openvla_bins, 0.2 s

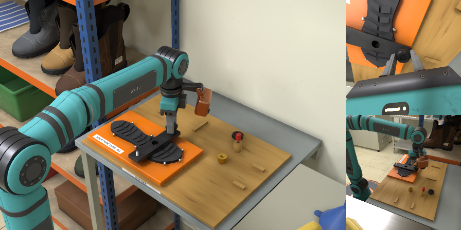R -3 32 1499, 1 82 58, 18 -57 80, 38. Camera 981, -1 -81 -58

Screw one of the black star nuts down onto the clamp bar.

128 128 128 129 197 178 65
